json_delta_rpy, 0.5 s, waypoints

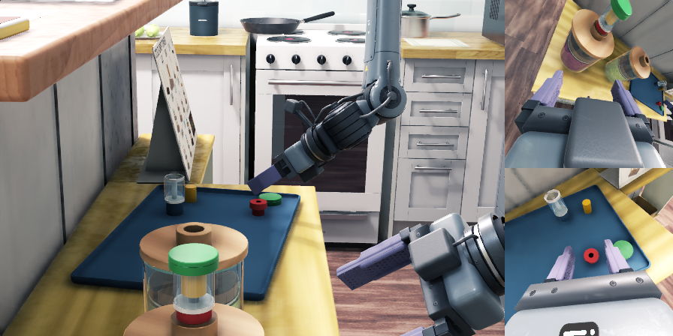R 335 -463 75, 72 -32 -62, -40 -92 0, 56. L 234 281 183, 79 -22 -57, 5 -91 41, 94. Base. Camera 320 908 516, 3 -96 -29, -100 -3 1

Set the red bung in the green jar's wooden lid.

{"right": {"position": {"x": 10.1, "y": -4.6, "z": -33.7}}, "base": {"forward": 0.0, "left": -0.2, "turn_left": 0.0}}
